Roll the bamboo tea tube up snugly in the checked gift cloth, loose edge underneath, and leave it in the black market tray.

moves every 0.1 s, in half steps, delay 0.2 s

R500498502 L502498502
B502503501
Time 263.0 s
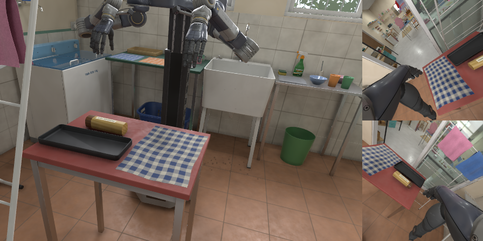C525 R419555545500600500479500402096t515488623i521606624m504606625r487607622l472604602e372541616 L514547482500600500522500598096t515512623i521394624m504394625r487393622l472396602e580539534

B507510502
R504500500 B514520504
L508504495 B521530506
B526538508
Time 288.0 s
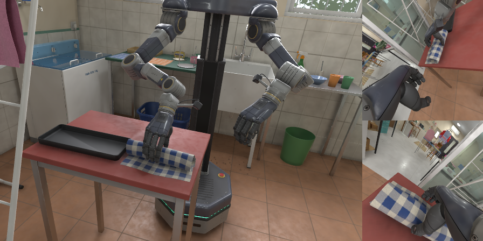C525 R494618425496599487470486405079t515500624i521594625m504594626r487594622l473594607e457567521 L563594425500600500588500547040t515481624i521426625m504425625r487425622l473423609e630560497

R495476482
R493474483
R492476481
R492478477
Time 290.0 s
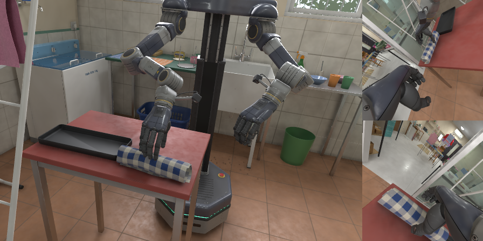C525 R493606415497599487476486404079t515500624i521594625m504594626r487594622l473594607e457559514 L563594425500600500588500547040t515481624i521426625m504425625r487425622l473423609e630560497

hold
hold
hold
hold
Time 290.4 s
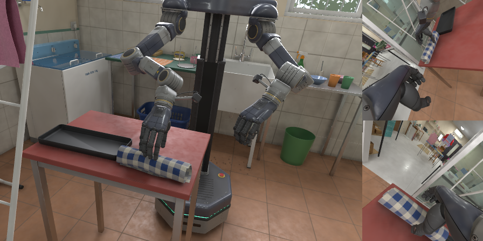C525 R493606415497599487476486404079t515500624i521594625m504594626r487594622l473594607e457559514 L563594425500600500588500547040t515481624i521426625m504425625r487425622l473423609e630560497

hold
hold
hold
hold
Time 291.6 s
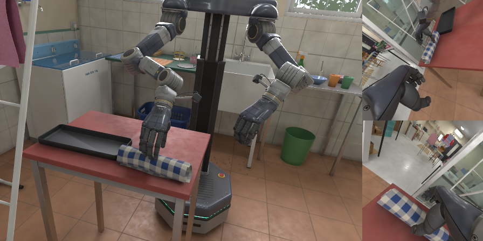C525 R493606415497599487476486404079t515500624i521594625m504594626r487594622l473594607e457559514 L563594425500600500588500547040t515481624i521426625m504425625r487425622l473423609e630560497

R500540504500504500500
R500548502t500505500i500496500m500496500r500496500l500496502
R500542502t500513500i500488500m500489500r500488500l500488502
R500530504t500513500i500488500m500489500
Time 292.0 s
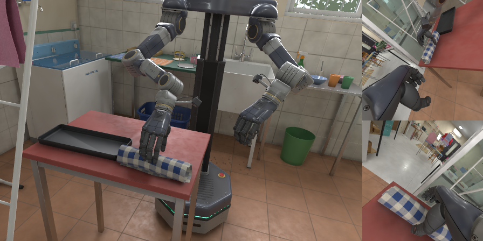C525 R493613415496599486474486405079t515500624i521593625m504593626r487594622l473594607e459562515 L563594425500600500588500547040t515481624i521426625m504425625r487425622l473423609e630560497

Rt500512500i500489500m500488500r500488500l500488500
R500502502t500511500i500488500m500488500r500488500l500489500
Rt500510500i500488500m500487499r500488500l500489500
Rt500498500i500495500m500494499r500495500l500496500
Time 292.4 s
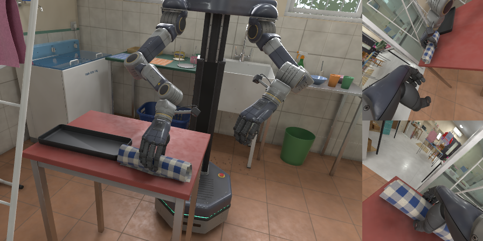C525 R493618415496599486474486405051t515514624i521580626m504580626r487579622l473579609e460564516 L563594425500600500588500547040t515481624i521426625m504425625r487425622l473423609e630560497

R500500504t500501499i500499499m500498499r500495499l500499500
Rt500511499i500496499m500497499
Rt501521497i500492498m500495498
Rt501526496i500489498m500494498
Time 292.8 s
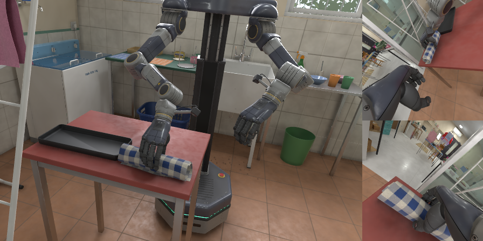C525 R493618415496599486474486405051t516510624i521576625m504575626r487573622l473572609e460564516 L563594425500600500588500547040t515481624i521426625m504425625r487425622l473423609e630560497

Ri500488498r500496500l500499500
Rm500493498
Rr501496499
hold
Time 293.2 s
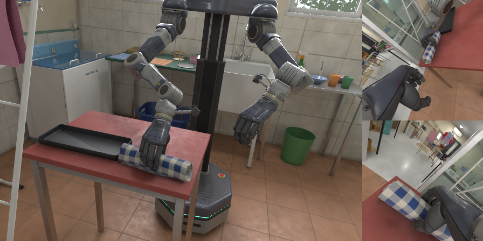C525 R493618415496599486474486405050t516511624i521576625m504575625r487573622l473571609e460564516 L563594425500600500588500547040t515481624i521426625m504425625r487425622l473423609e630560497

hold
R500486502
R498470502r500497499
R492442501e483476493
R480422502498500500500e473468494
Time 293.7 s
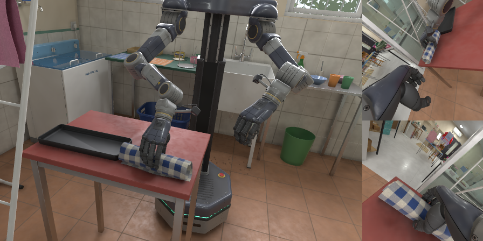C525 R493616415496599486474486405050t516511624i521576625m504575625r488573622l473571609e459563516 L563594425500600500588500547040t515481624i521426625m504425625r487425622l473423609e630560497

R456414502496498502500e464470505
R430422502496496502500e457474516
R406442500494496500500e452478526
R388462499494498500500e453484534
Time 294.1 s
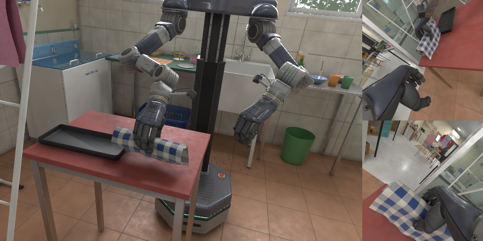C525 R483599415495599484475483405050t516511624i521576625m504575625r487573621l473571609e451557517 L563594425500600500588500547040t515481624i521426625m504425625r487425622l473423609e631560497

R380480500494498502500e459488535
R376492500494496502500e465490535
R376496500494496502500e468488531
R376496500494498500500e474486522
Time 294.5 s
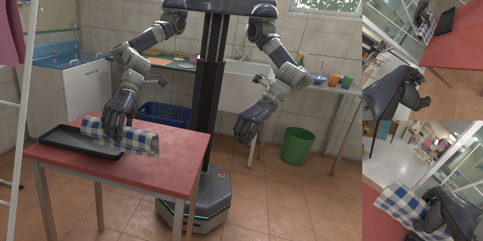C525 R457594414495598480478479405050t516511624i521576625m504575625r487573621l473571609e442554526 L563594425500600500588500547040t515481624i521426625m504425625r487425622l473423609e630560497

R376498500494498500500e481486516
R378500500494498502500e489486507
R396502500494498502500e494488498
R418504501494498502500e501492492
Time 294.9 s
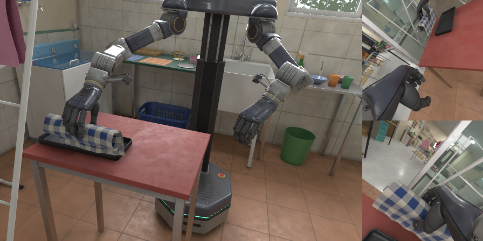C525 R429594414495597476479475405050t516511624i521576625m504575625r487573621l473571609e437551530 L563594425500600500588500547040t515481624i521426625m504425625r487425622l473423609e631560497

R450500500e503494490
R480498502
hold
hold
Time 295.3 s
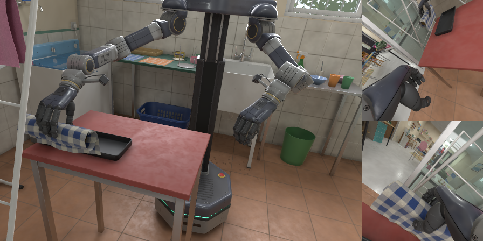C525 R416595413494596473481473406050t516511624i521576625m504575625r487573621l473571609e436550529 L563594425500600500588500547040t515481624i521426625m504425625r487425622l473423609e631560497

R502498502
hold
hold
hold
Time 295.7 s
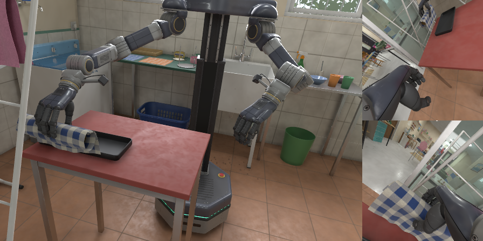C525 R416595413494596473481473406050t516511624i521576625m504575625r487573621l473571609e437550529 L563594425500600500588500547040t515481624i521426625m504425625r487425622l473423609e631560497

hold
R504494504
hold
hold
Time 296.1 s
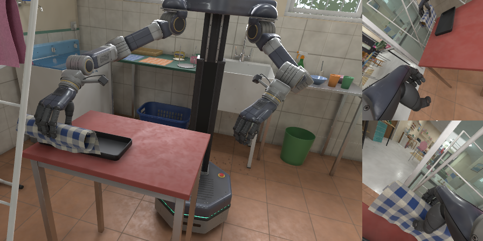C525 R417595413494596473481473406050t516511624i521576625m504575625r487573621l473571609e436550529 L563594425500600500588500547040t515481624i521426625m504425625r487425622l473423609e631560497

hold
hold
R504496502
hold
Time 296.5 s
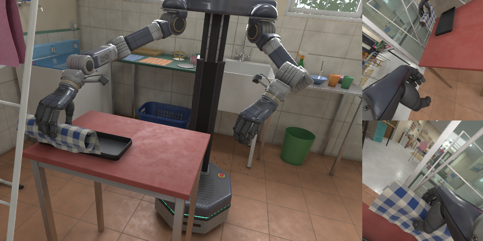C525 R417595413494596473481473406050t516511624i521576625m504575625r487573621l473571609e436550529 L563594425500600500588500547040t515481624i521426625m504425625r487425622l473423609e631560497

hold
hold
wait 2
R500516504
R500536504
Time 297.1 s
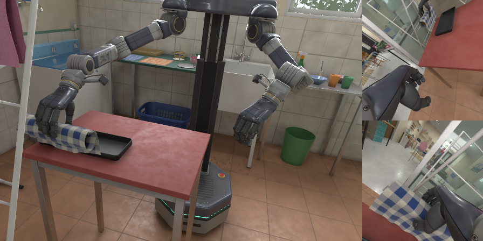C525 R417595413494596473481473406050t516511624i521576625m504575625r487573621l473571609e436550529 L563594425500600500588500547040t515481624i521426625m504425625r487425622l473423609e631560497

R502554506500498502500
R503560514
R509550531
R514530549
